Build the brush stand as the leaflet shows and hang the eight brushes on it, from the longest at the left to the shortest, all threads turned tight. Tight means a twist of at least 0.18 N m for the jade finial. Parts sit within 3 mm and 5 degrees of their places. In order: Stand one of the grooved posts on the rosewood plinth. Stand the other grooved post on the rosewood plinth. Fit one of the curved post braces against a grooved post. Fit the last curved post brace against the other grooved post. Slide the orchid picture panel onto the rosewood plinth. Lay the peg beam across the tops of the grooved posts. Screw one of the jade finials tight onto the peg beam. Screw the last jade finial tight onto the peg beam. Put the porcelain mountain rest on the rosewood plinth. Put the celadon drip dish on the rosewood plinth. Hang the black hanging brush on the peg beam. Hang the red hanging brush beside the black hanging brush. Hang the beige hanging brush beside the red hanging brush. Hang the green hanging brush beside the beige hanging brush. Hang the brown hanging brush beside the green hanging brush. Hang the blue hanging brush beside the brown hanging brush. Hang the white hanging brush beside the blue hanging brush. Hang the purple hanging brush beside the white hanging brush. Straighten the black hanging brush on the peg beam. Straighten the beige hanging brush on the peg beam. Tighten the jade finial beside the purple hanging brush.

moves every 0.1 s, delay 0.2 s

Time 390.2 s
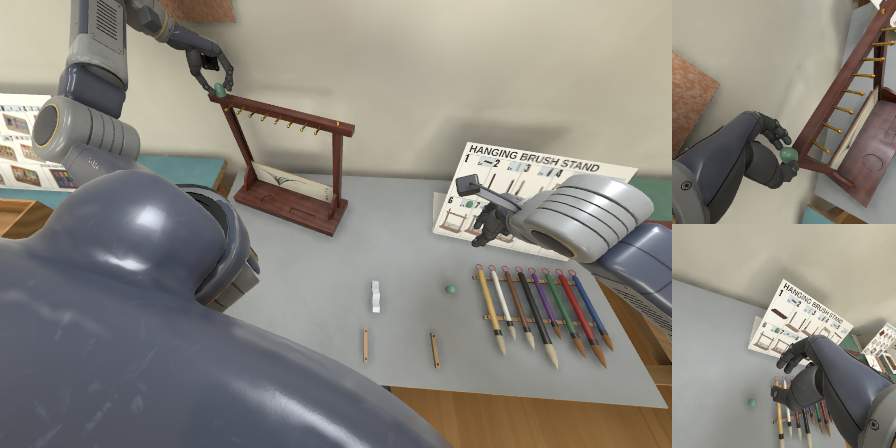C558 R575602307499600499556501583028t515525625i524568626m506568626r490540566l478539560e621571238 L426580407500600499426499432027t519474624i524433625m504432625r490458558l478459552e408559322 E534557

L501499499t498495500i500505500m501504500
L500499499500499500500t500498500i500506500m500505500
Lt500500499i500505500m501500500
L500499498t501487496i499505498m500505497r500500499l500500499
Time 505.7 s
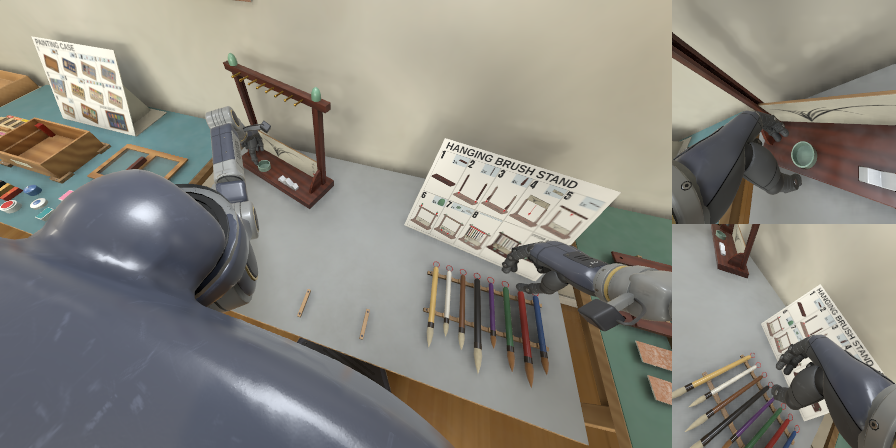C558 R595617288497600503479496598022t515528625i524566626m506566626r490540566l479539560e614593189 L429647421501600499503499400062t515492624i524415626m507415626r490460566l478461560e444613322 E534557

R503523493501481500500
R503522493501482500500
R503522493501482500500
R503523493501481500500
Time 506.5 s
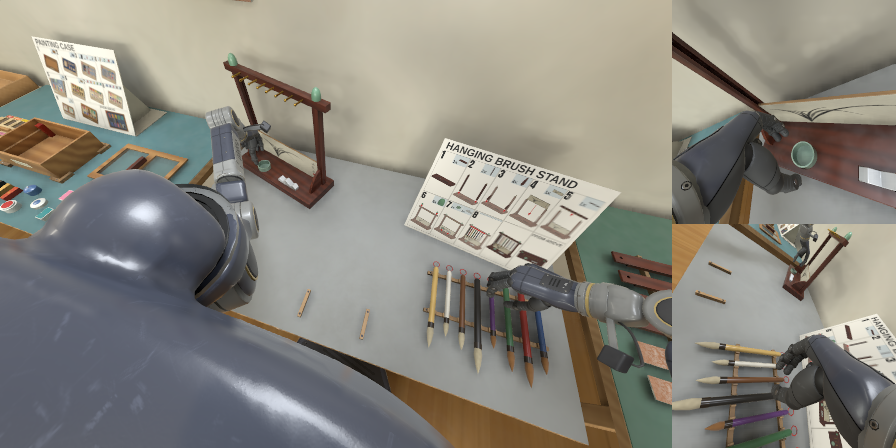C558 R598639283494600504428493569022t515528625i524566626m506566626r490540566l479539560e610601191 L429647421501600499503499400062t515492624i524415626m507415626r490460566l478461560e444613322 E534557

R503522494501482501500e505500512
R503520494501483500500e504500513
R502518494501485500500e502500512
R502515495501488500500
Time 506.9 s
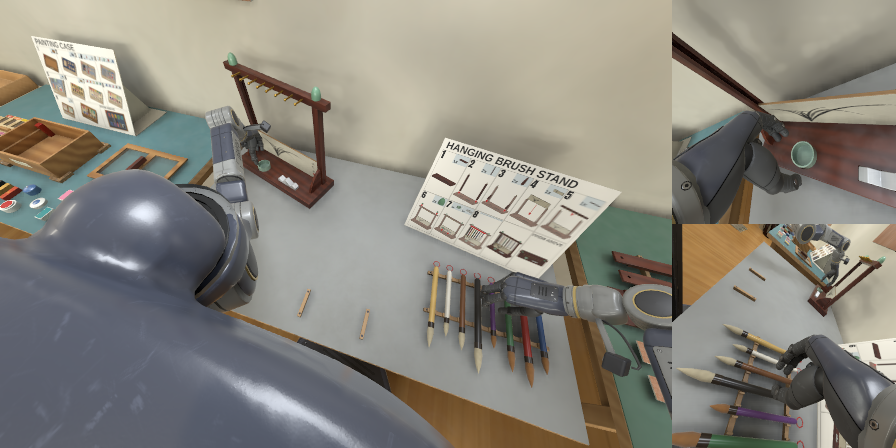C558 R599647281492600503413492549022t515528625i524566626m506566626r490540566l479539560e611601195 L429647421501600499503499400062t515492624i524415626m507415626r490460566l478461560e444613322 E534557

R501509497501493500500
hold
hold
hold
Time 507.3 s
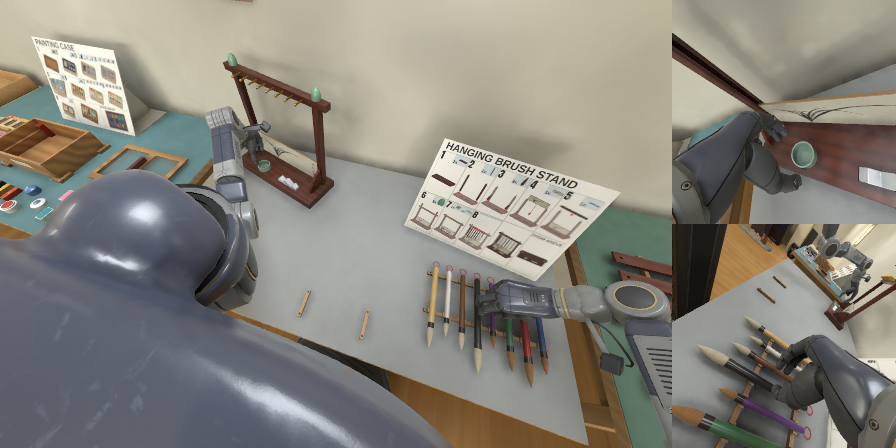C558 R600654279492600504406491532022t515528625i524566626m506566626r490540566l479539560e612602198 L429647421501600499503499400062t515492624i524415626m507415626r490460566l478461560e444613322 E534557

hold
hold
R501499499
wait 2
R499507499
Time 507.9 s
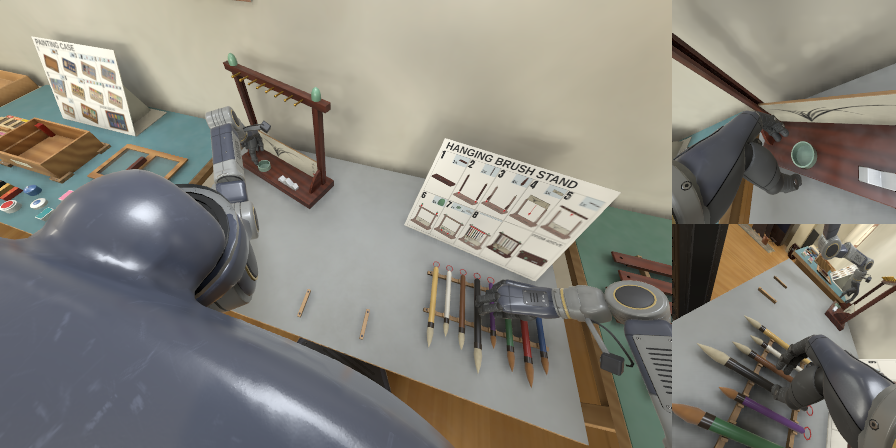C558 R600654279492600503406491533022t515528625i524566626m506566626r490540566l479539560e612602198 L429647421501600499503499400062t515492624i524415626m507415626r490460566l478461560e444613322 E534557

R498514499499500500500
R498518499
R499519499
R499517499
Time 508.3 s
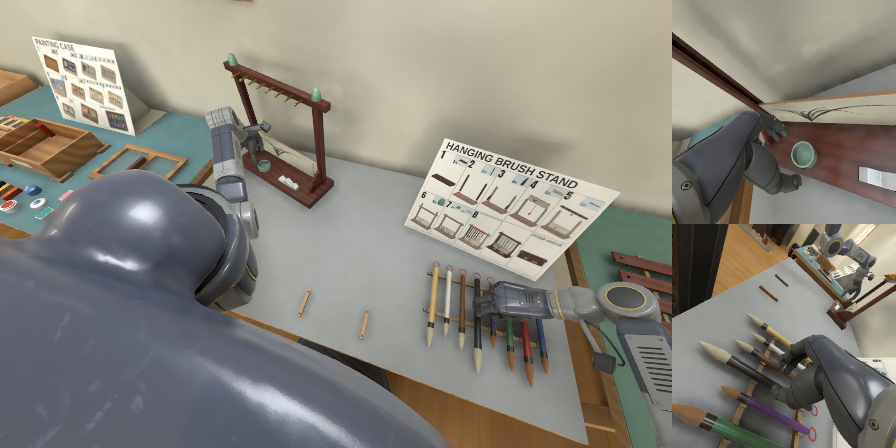C558 R599658279492600502406491533022t515528625i524566626m506566626r490540566l479539560e611603199 L429647421501600499503499400062t515492624i524415626m507415626r490460566l478461560e444613322 E534557

R500514499
R500510499
R500506499t500504500i500495500m500495500
R500503499t500505500i500494500
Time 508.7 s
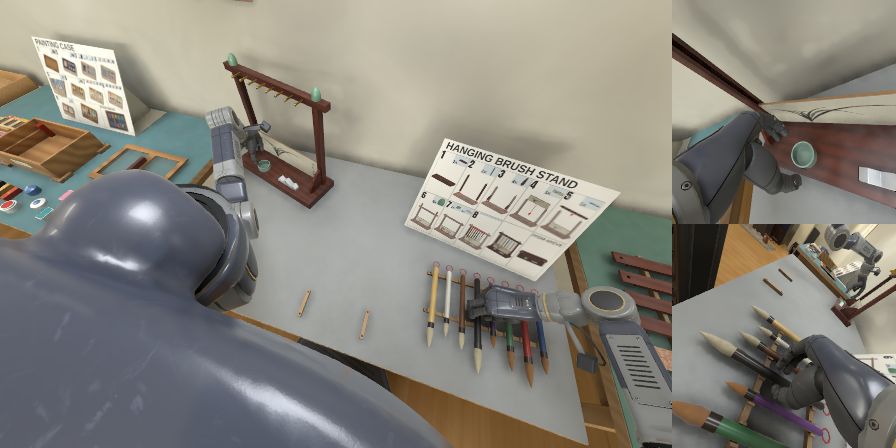C558 R599665279492600502406491533022t515528625i524566626m506566626r490540566l479539560e609606200 L429647421501600499503499400062t515492624i524415626m507415626r490460566l478461560e444613322 E534557

Rt500505500i500494500m500494500
Rt500505500i500494500m500494500
Rt500502499i500498499m500499499
Rt500506498i499497498m500498498r500500499l500500499
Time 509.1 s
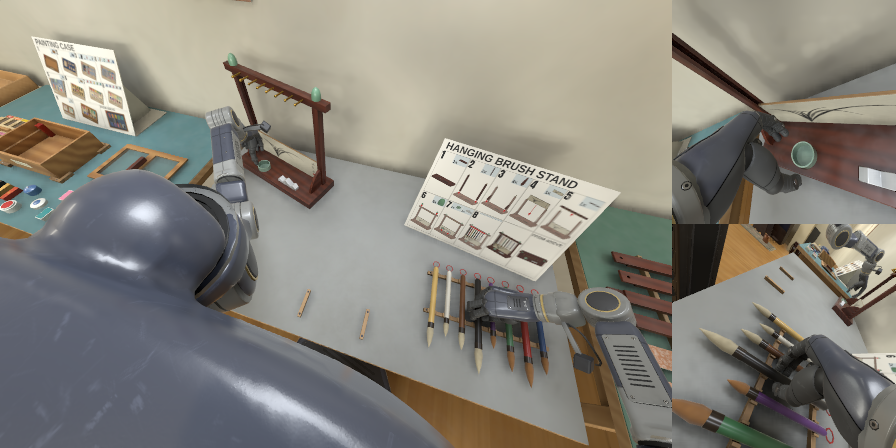C558 R599667279492600502406491533013t515532625i524560626m506560626r490540566l479539560e609607200 L429647421501600499503499400062t515492624i524415626m507415626r490460566l478461560e444613322 E534557

R500500499t501509497i499496498m500497498r500500497l500500497
hold
Rr500500497l501500497
Rt500507498r500500497
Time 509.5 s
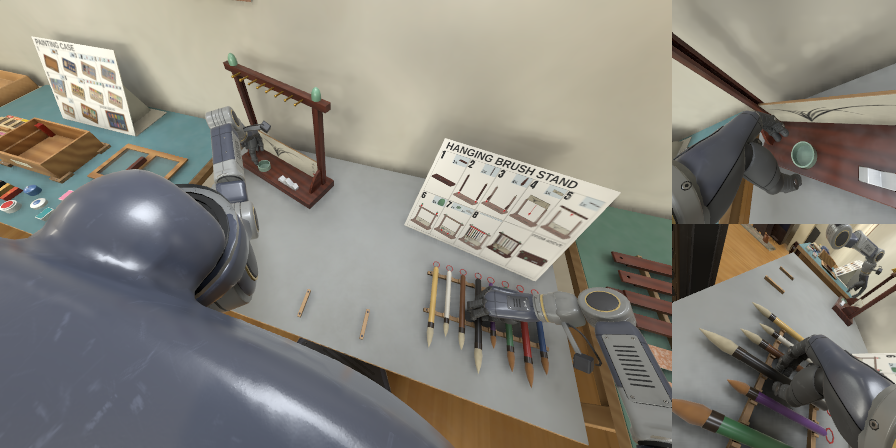C558 R599667279492600502406491533012t515533624i524560625m506560625r490540564l479539558e609607200 L429647421501600499503499400062t515492624i524415626m507415626r490460566l478461560e444613322 E534557

Rl501501498
R500498499r500500497l500501498
R500493499e504495500
R500487499e506493499
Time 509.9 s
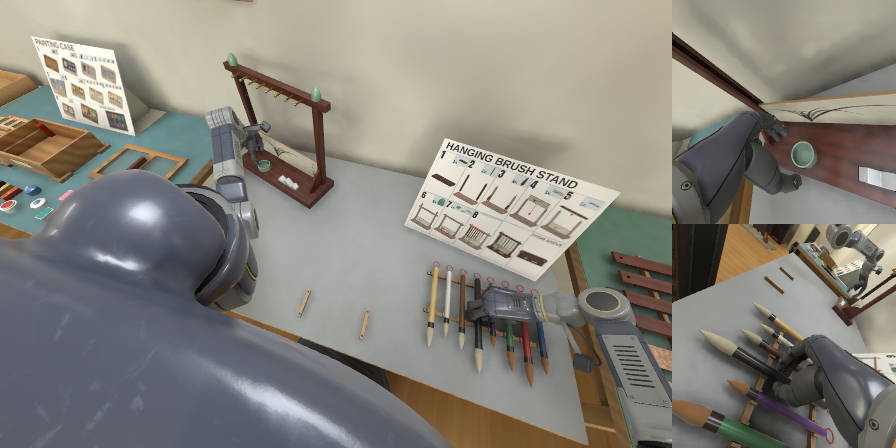C558 R599666279492600502406491533012t515533624i524560625m506560625r490540561l479539555e609607200 L429647421501600499503499400062t515492624i524415626m507415626r490460566l478461560e444613322 E534557

R500479499t501507498r500501499l500501499e506492498
R500473499e506491498
R499472499e506491498
R500476499r500501499l500501499e506492499
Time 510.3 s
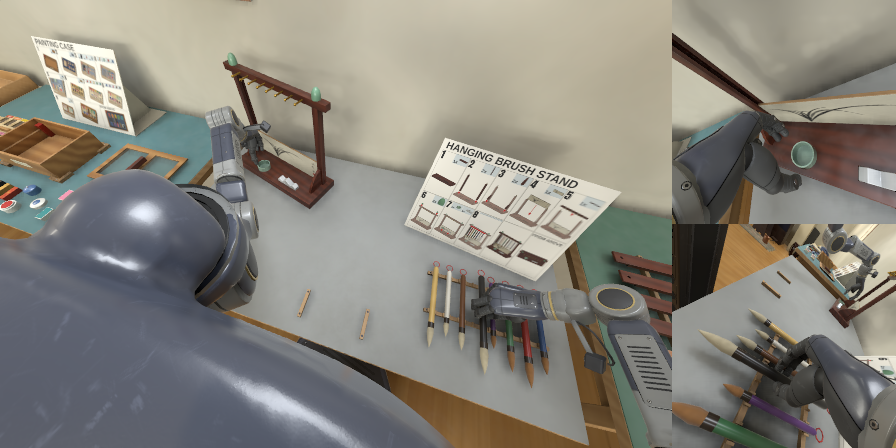C558 R599659279492600502406491533012t515533624i524560625m506560625r490541559l479540553e610604199 L429647421501600499503499400062t515492624i524415626m507415626r490460566l478461560e444613322 E534557

R500486499
hold
hold
hold
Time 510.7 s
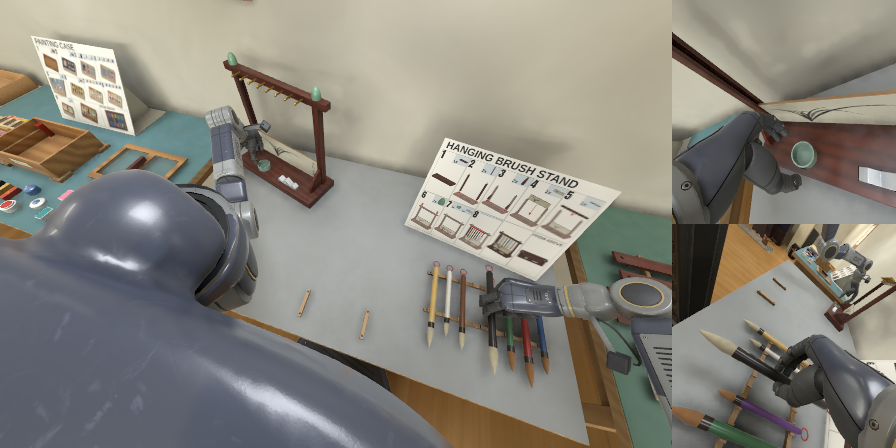C558 R599651279492600502406491533012t515533624i524560625m506560625r490542558l478541552e613601198 L429647421501600499503499400062t515492624i524415626m507415626r490460566l478461560e444613322 E534557

R492492498 L495491492
R484483497 L491483485
R479477497 L487476479
R477475497 L484472476
R479477497 L483469474
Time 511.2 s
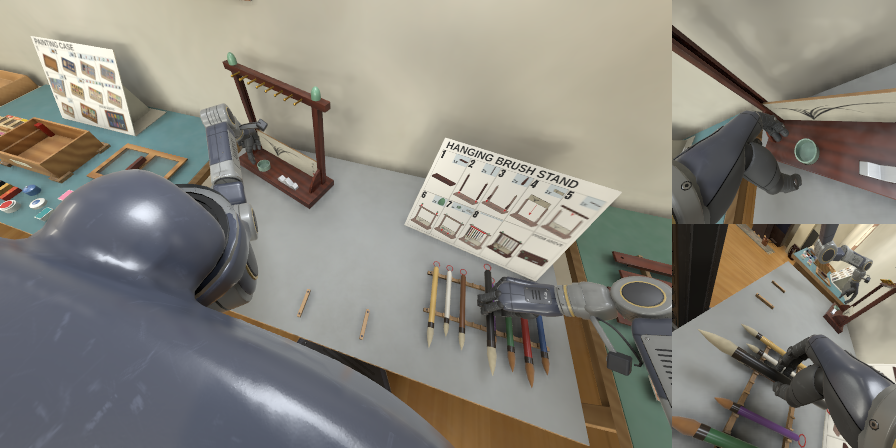C558 R596648278492600502406491533012t515533624i524560625m506560625r490542558l478542552e612601197 L427643418500600500503500400062t515492624i524415626m507415626r490460566l478461560e443614321 E534557

R482481497e503494499 L483468473
R490489498 L483467473499500500500
L483467473
R499499499 L483468473
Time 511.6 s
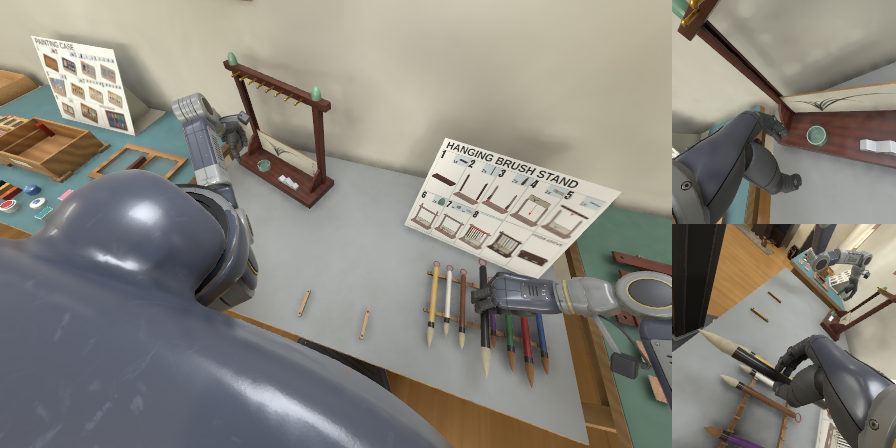C558 R586637278492600502406492533012t515533624i524560625m506560625r490542558l478542552e614599196 L419629407500600500503500400062t515492624i524415626m507415626r490460566l478461560e439615317 E534557

L484470475
L487474479
R500500499 L489480483
L494489490
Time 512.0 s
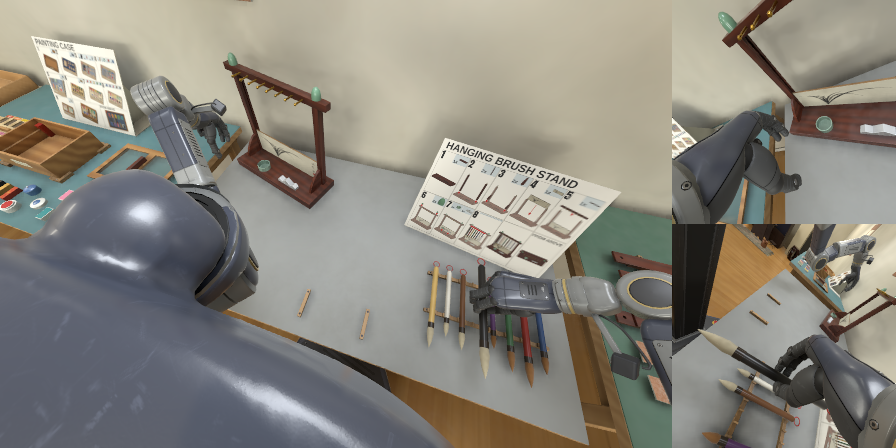C558 R586637278492600502406491533012t515533624i524560625m506560625r490542558l478542552e613599196 L412616396500600500503500400062t515492624i524415626m507415626r490460566l478461560e434613317 E534557

hold
L500499499
hold
hold
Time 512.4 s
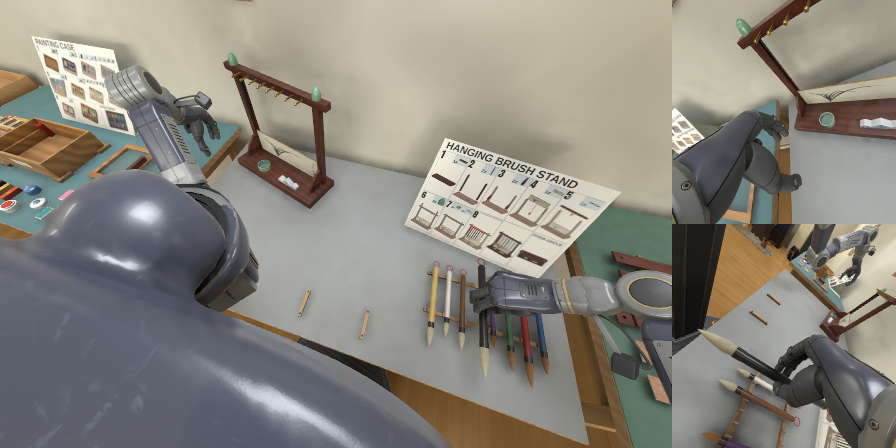C558 R586637278492600502406491533012t515533624i524560625m506560625r490542558l478542552e613599196 L410612393500600499503499400062t515492624i524415626m507415626r490460566l478461560e433612317 E534557

B500503506
B501509516
B502516528
B502522539
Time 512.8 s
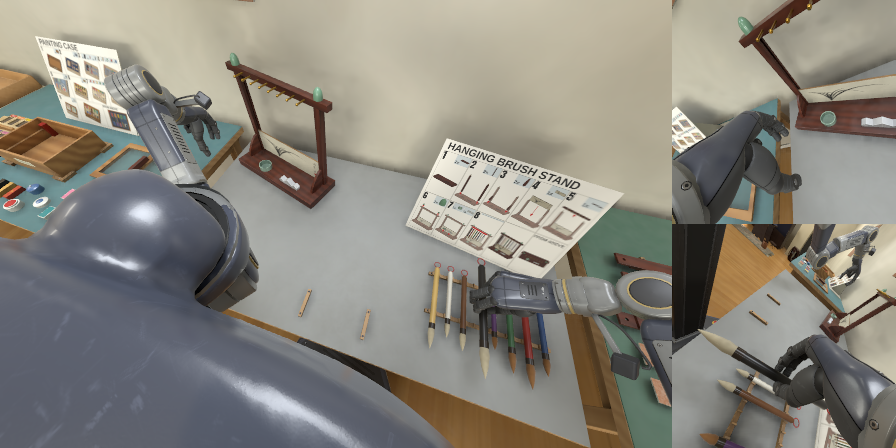C558 R586637278491600503406491533012t515533624i524560625m506560625r490542558l478542552e612599197 L409611393500600499503499400062t515492624i524415626m507415626r490460566l478461560e432612318 E534557

B502528549
B502533557
B502537564
Rt502507498m500496498 B501539570
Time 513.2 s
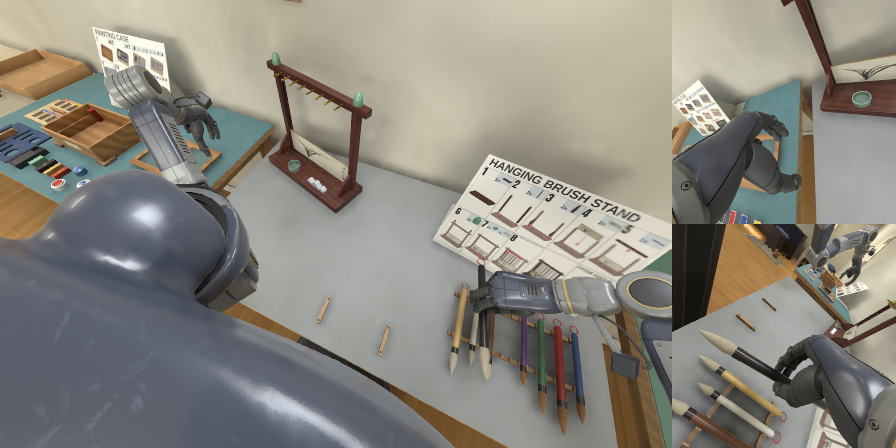C558 R586637278491600503406491533012t515533624i524560625m506560625r490542558l478542552e614599192 L410612393500600499503499400062t515492624i524415626m507415626r490460566l478461560e436612318 E534557

B501542574
B502543576
B502544577
B501543576
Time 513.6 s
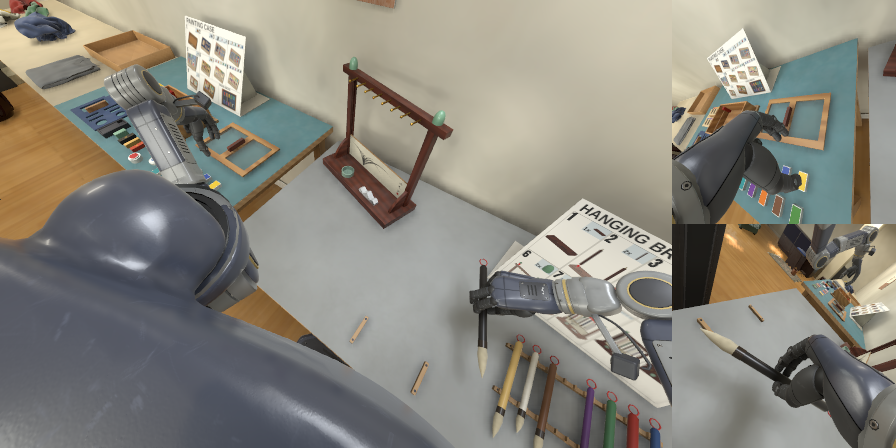C558 R586637278492600502406491533012t516533624i524560625m506560625r490542558l478542552e613599196 L410612392500600499503499400062t515492624i524415626m507415626r490460566l478461560e433612317 E534557

B501541573
B502538568
B502535562
B502530554
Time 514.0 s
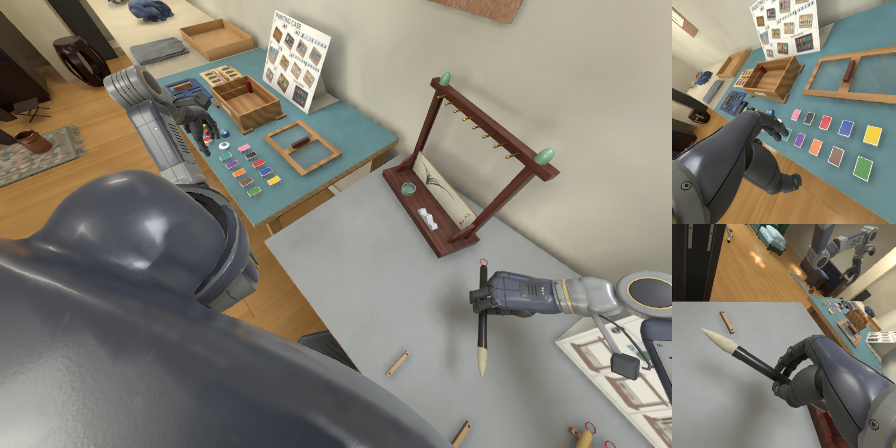C558 R586637278492600502406492533012t516533624i524560625m506560625r490542558l478542552e614599191 L410612392501600499503499400062t515492624i524415626m507415626r490460566l478461560e437612317 E534557

B502525544
B501519534
B501513523
B501506512
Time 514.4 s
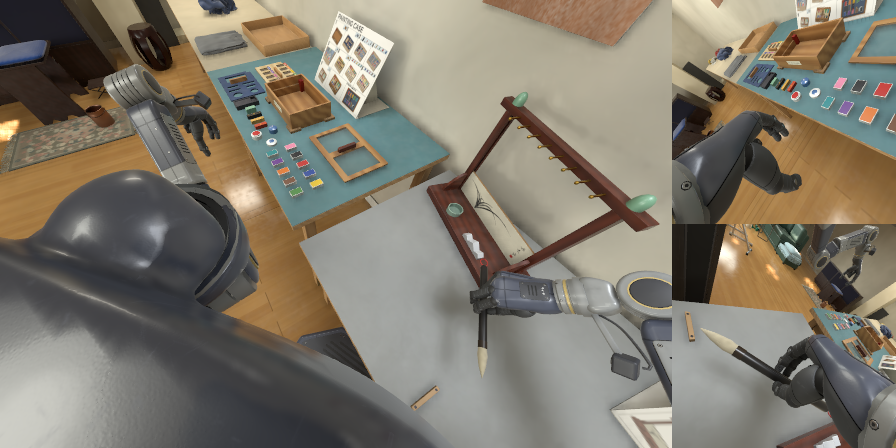C558 R586637278492600502406492533012t516533624i524560625m506560625r490542558l478542552e614599193 L410612392501600499503499400062t515492624i524415626m507415626r490460566l478461560e436612317 E534557

hold
hold
hold
hold
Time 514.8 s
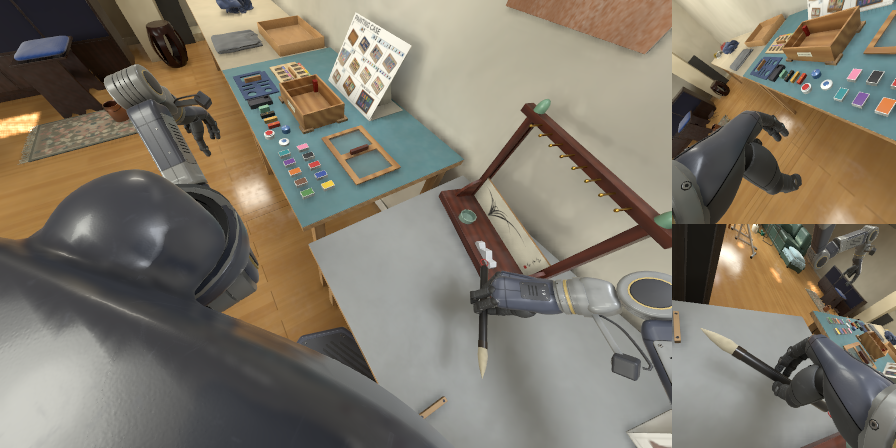C558 R586637278492600502406491533012t516533624i524560625m506560625r490542558l478542552e614599196 L410612392500600499503499400062t515492624i524415626m507415626r490460566l478461560e433612317 E534557

hold
hold
hold
R500499499
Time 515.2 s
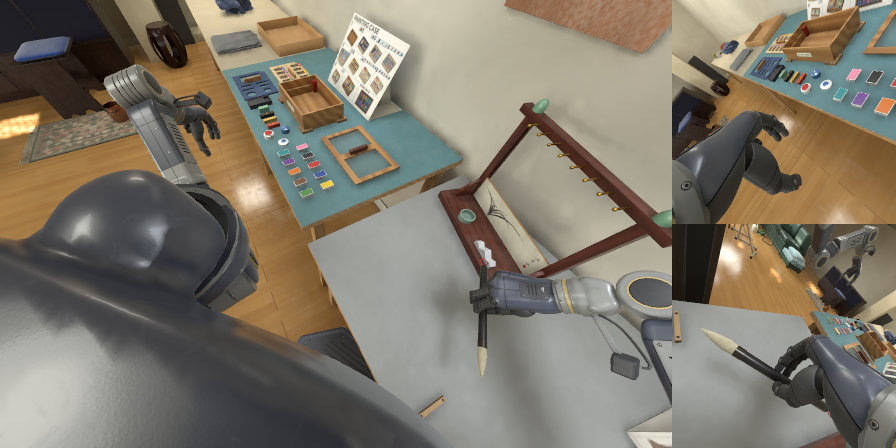C558 R586637278492600502406491533012t516533624i524560625m506560625r490542558l478542552e614599196 L410612393500600499503499400062t515492624i524415626m507415626r490460566l478461560e433612317 E534557

R499498502503502497500
R498496507505505494500
R496495510507507491500
R495494512509508489500t500507498m500497499
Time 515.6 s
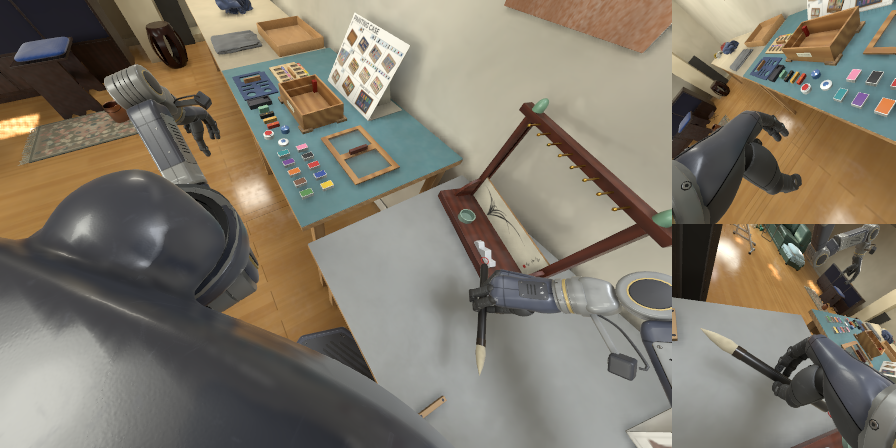C558 R586636280496600506407494536012t516533624i524560625m506560625r490542558l478542552e613599195 L410612393500600499503499400062t515492624i524415626m507415626r490460566l478461560e433612317 E534557

R495493513510508488500
R496493514511508487500
R497493516511509487500
R498493518510509488500
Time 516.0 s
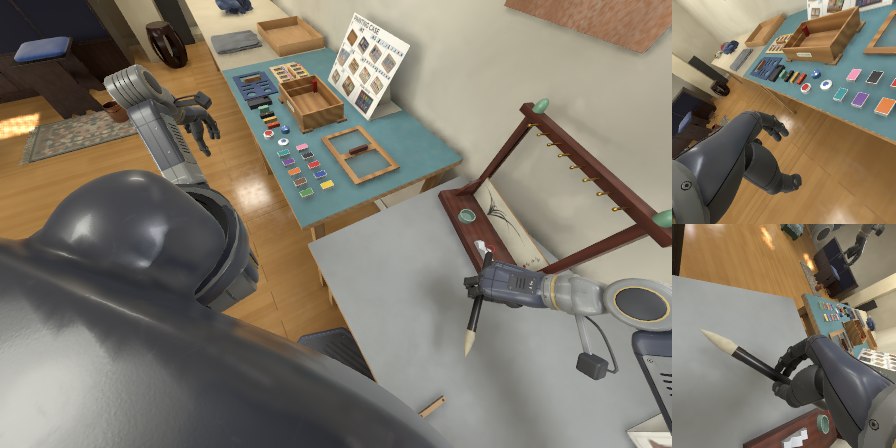C558 R585634286513598518411504545012t515533624i524560625m507560625r490542558l478542552e612600194 L410612393500600499503499400062t515492624i524415626m507415626r490460566l478461560e433612317 E534557

R500494522510509488500
R503494527511509488500
R506494531511509488500e503502522
R507494533511509487500
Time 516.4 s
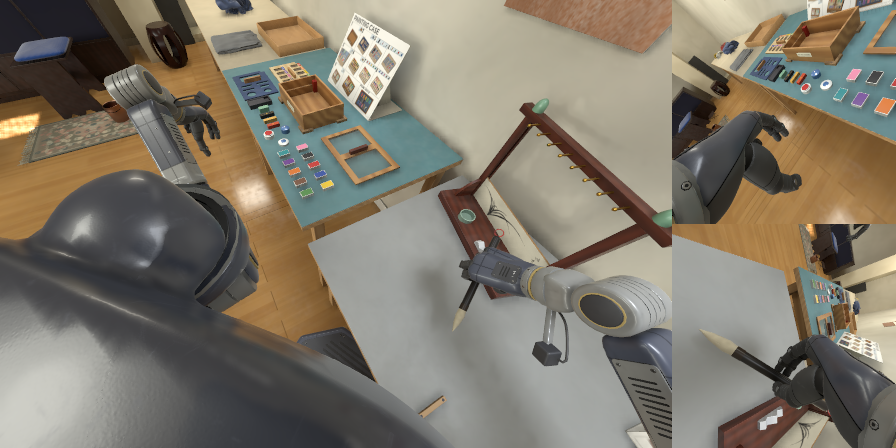C558 R585631296534589528420512558012t515533624i524560625m507560625r490542558l478542552e612601197 L410612393500600499503499400062t515492624i524415626m507415626r490460566l478461560e433612317 E534557

R508494534511508487500
R509494535511508487500
R511494537511509487500
R511494538510509487500
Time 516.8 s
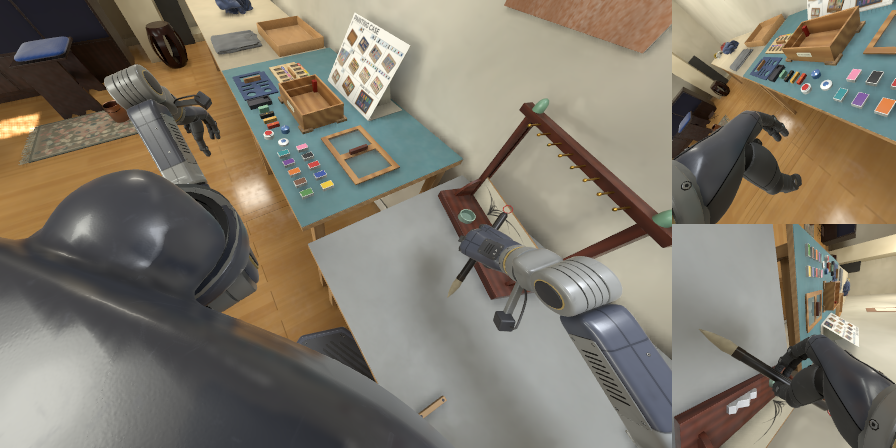C558 R590628311554576536431516570012t515533624i524560625m507560625r490542558l478542552e613603207 L410612393500600499503499400062t515492624i524415626m507415626r490460566l478461560e433612317 E534557

R511495538510509487500
R512495539511509487500
R512495539511509487500e489504533
R512495539511509487500e488502534
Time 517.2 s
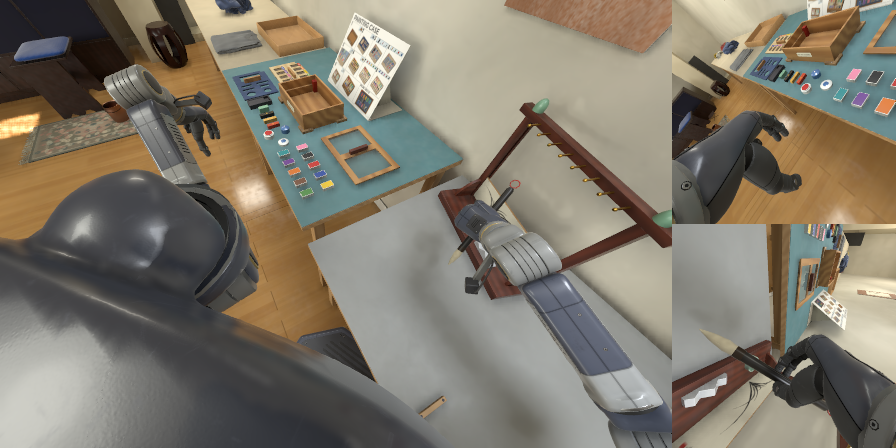C558 R595625328572558537445517582012t515533624i524560625m507560625r490542558l478542552e610606222 L410612393500600499503499400062t515492624i524415626m507415626r490460566l478461560e433612317 E534557

R513495539511509487500e486501534
R513496538510509487500e485500534
R512496538510509487500e483497535
R512496538511509487500e482495536
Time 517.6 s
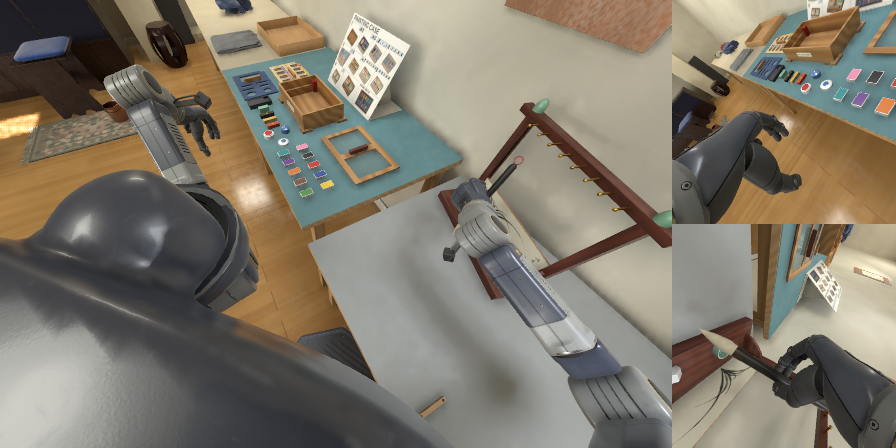C558 R602622348588534532462512592012t515533624i524560625m507560625r490542558l478542552e604607240 L410612392500600499503499400062t515492624i524415626m507415626r490460566l478461560e433612317 E534557

R512495537511509487500e480492536
R513495536510509488500e478489537
R514495531508507489500
R516496525507506491500
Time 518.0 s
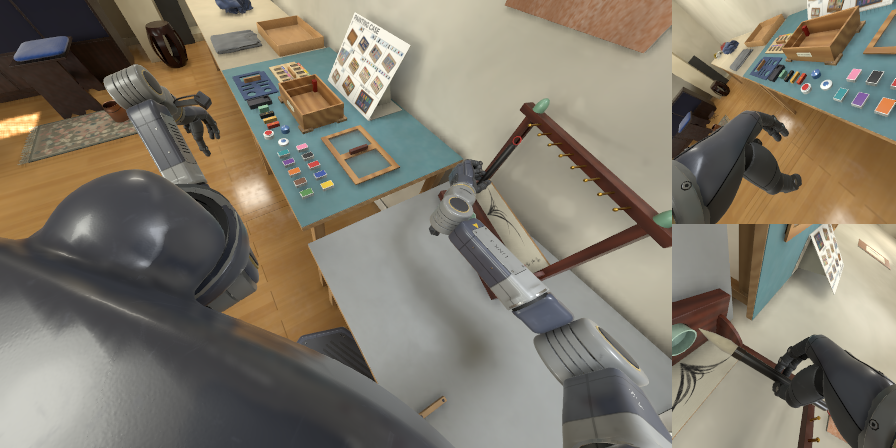C558 R606619362596515525474505597012t515533624i524560625m507560625r490542558l478542552e598605252 L410612392500600499503499400062t515492624i524415626m507415626r490460566l478461560e433612317 E534557

R518497517505504494500
R519499510503502497500
R519499504
R515499501
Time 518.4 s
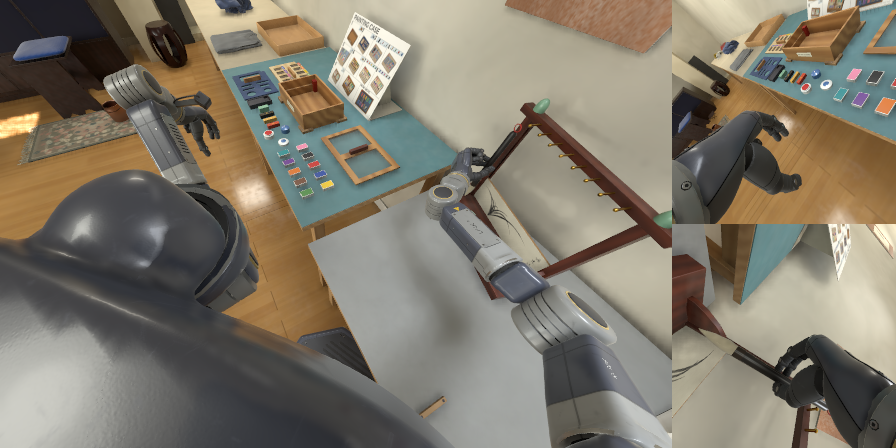C558 R613618372598502518482499598012t515533624i524560625m507560625r490542558l478542552e590601263 L410612392500600499503499400062t515492624i524415626m507415626r490460566l478461560e433612317 E534557

R509499499
hold
hold
hold
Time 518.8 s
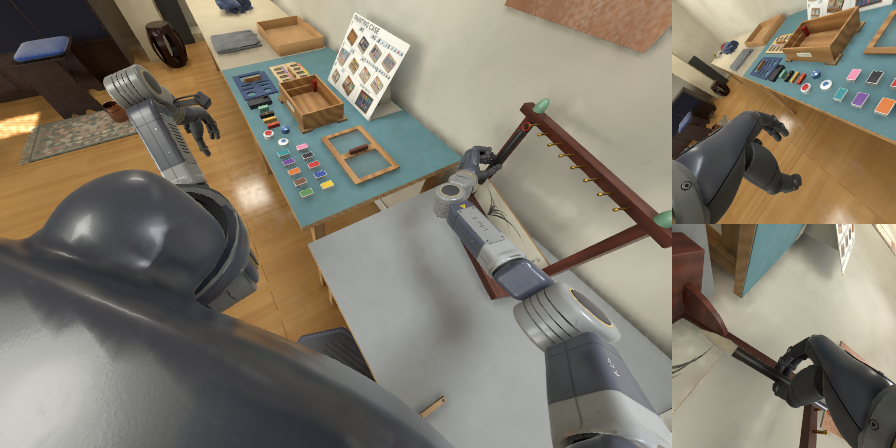C558 R618617374598501518482498598012t515533624i524560625m507560625r490542558l478542552e590599264 L410612392500600499503499400062t515492624i524415626m507415626r490460566l478461560e433612317 E534557

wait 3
R501499497
hold
hold
R500499499
R500499499500501500500
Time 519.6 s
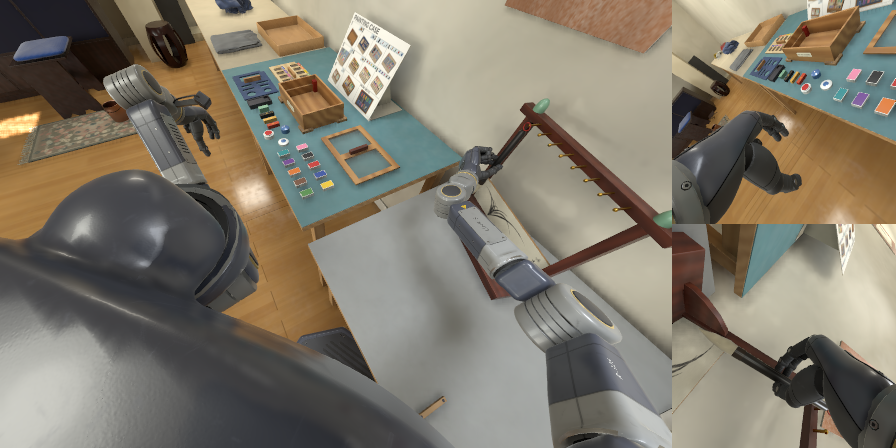C558 R618617373598502518482498598012t515533624i524560625m507560625r490542558l478542552e591599264 L410612392500600499503499400062t515492624i524415626m507415626r490460566l478461560e433612317 E534557

R501499499500502499500
R502499500499502499500
R504498500
R507498500500501500500
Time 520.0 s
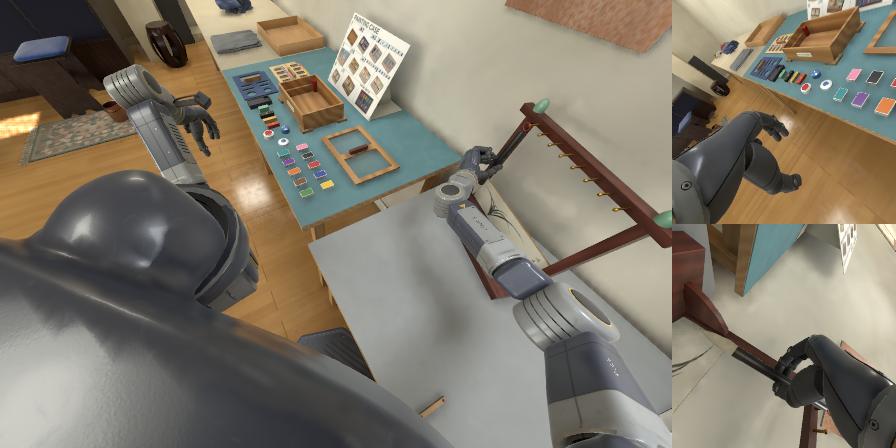C558 R618618373599501516484498599012t515533624i524560625m507560625r490542558l478542552e590599265 L410612392500600499503499400062t515492624i524415626m507415626r490460566l478461560e433612317 E534557

R510499499
R509499500
R507501499
R504502499
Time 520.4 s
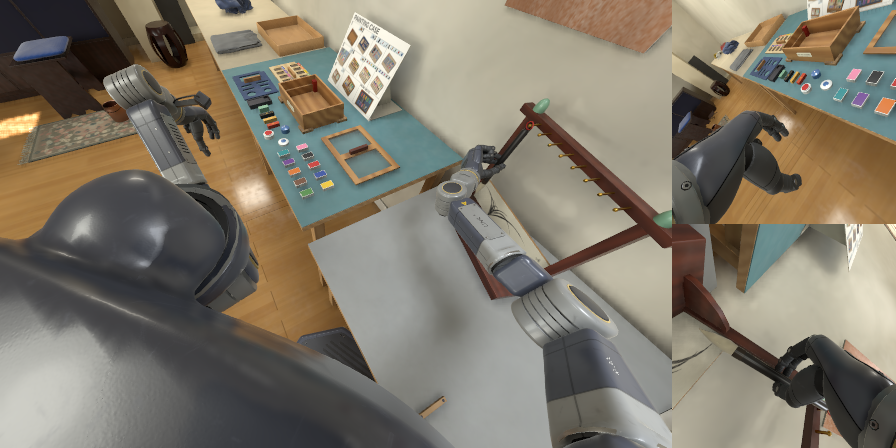C558 R621617374599501515485499599012t515533624i524560625m507560625r490542558l478542552e590598266 L410612392500600499503499400062t515492624i524415626m507415626r490460566l478461560e433612317 E534557

R502503499
R501503499
hold
hold
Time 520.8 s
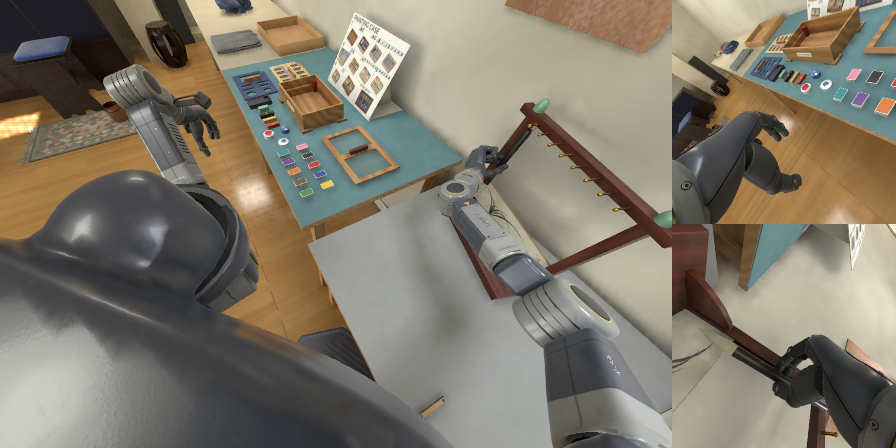C558 R623618374599501515485499599012t515533624i524560625m507560625r490542558l478542552e589598266 L410612392500600499503499400062t515492624i524415626m507415626r490460566l478461560e433612317 E534557

hold
Rt500504499i500498499m500499499
R500499498t499500500i500499500m500499500
Rt500498500i500502500m500501500
R500499498t500497500i500503500m500503500
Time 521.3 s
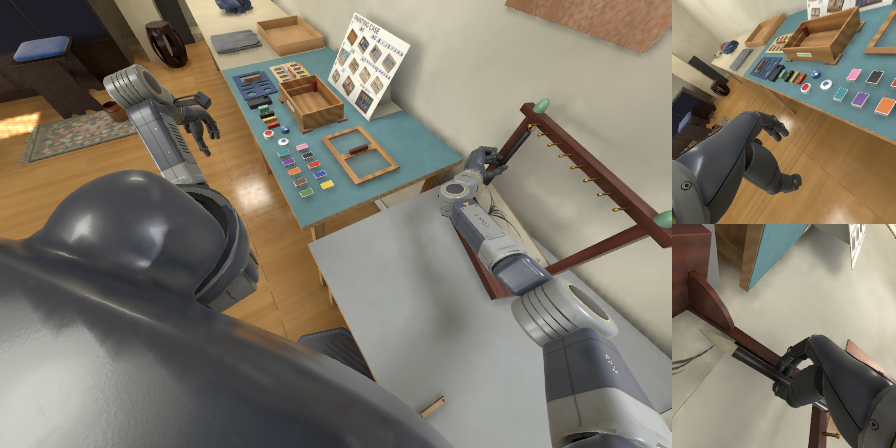C558 R623619374599501515485499599012t515532624i524560625m507560625r490542558l478542552e589598266 L410612392500600499503499400062t515492624i524415626m507415626r490460566l478461560e433612317 E534557

Rt500497500i500504500m500504500
Rt500498500i500504500r500500501l500500501
Rm500502500r500500502
Rr500497504l501497503
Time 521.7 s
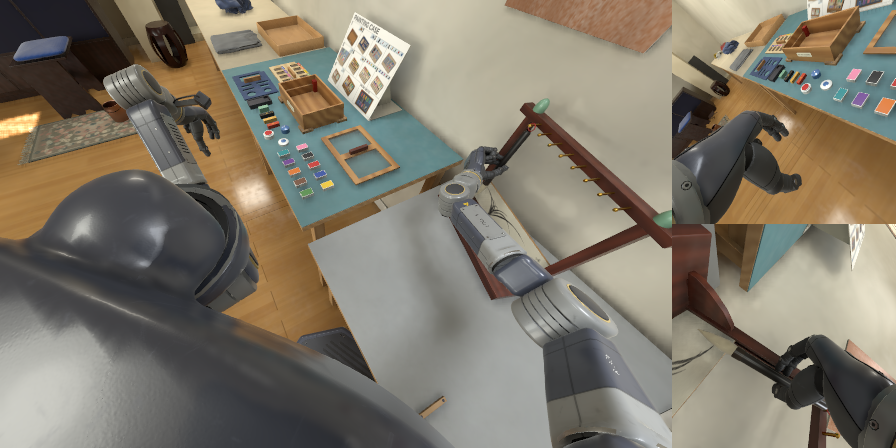C558 R623619374599501515485499599019t515529624i524563625m507564625r490542558l478542552e589598266 L410612392500600499503499400062t515492624i524415626m507415626r490460566l478461560e433612317 E534557

R497499498r500497504l500499503
R492499497r500498503
R486499496r500500502l500500502
R481499495r500500502
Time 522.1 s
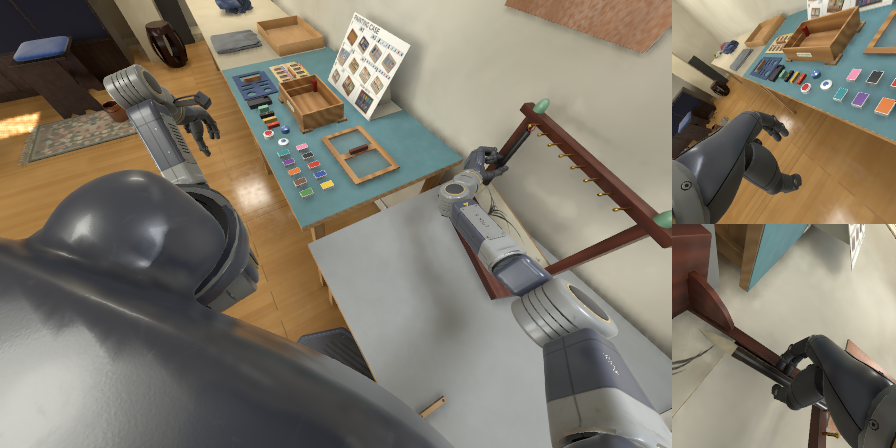C558 R622619374599501515485499599021t515529624i524565625m507565625r490539562l478540555e589598266 L410612392500600499503499400062t515492624i524415626m507415626r490460566l478461560e433612317 E534557

R476499493r500501503l501499503
R474499491499499501500r500501501
R476499485498498503500r500501501e504506493
R483499477497497506500r500501501l500500501e513508484
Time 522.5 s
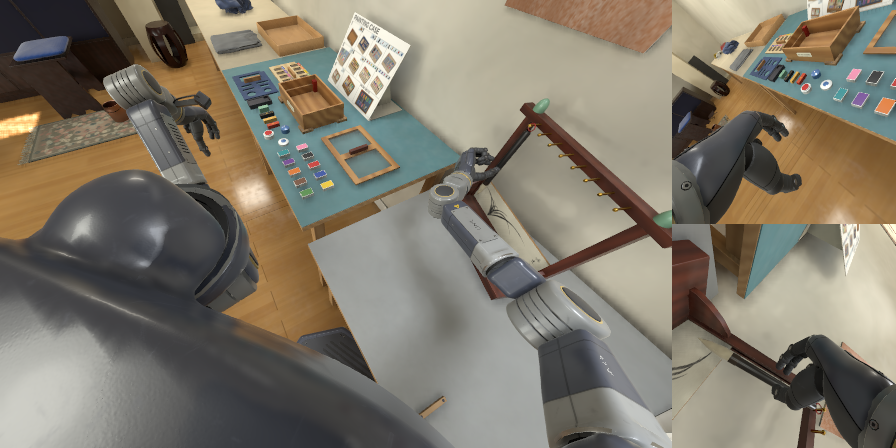C558 R613619372599501515485499599021t515528624i524565625m507565625r490539565l479539558e588601265 L410612392500600499503499400062t515492624i524415626m507415626r490460566l478461560e433612317 E534557

R492499469495496509500
R502499462494494511500
R508499458493493513500
R510499456493493514500
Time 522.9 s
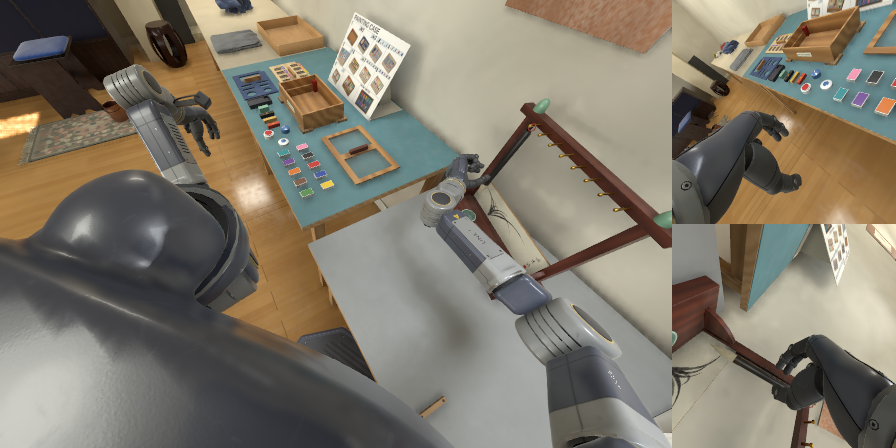C558 R606619362597513521479503598021t515528624i524565625m507565625r490540566l479539560e596606253 L410612392500600499503499400062t515492624i524415626m507415626r490460566l478461560e433612317 E534557

R510498456493493514500e521505455
R510498456492493515500e521500456
R511498456492492515500e519497456
R511498456492492515500e517494456
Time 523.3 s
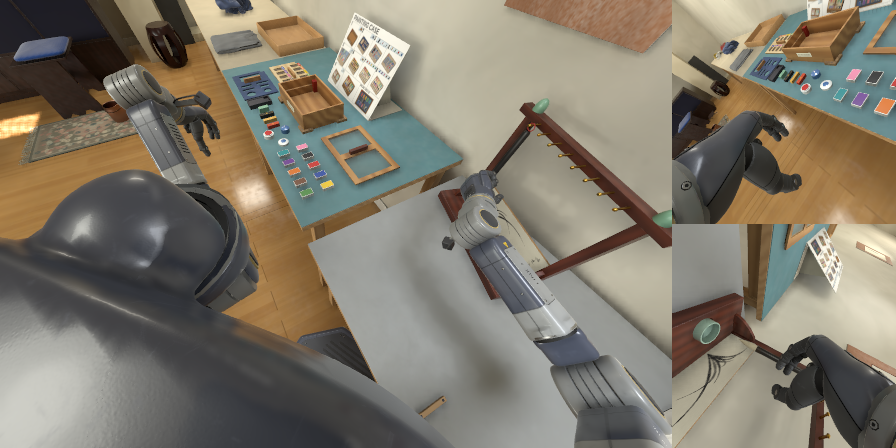C558 R609620346590532528468507595021t515528624i524565625m507565625r490541566l479539560e603610237 L410612392500600499503499400062t515492624i524415626m507415626r490460566l478461560e433612317 E534557

R511497456492493515500e516489456
R511497456493493515500e515484457
R511498456492492515500e514481456
R511498456492492515500e511479457
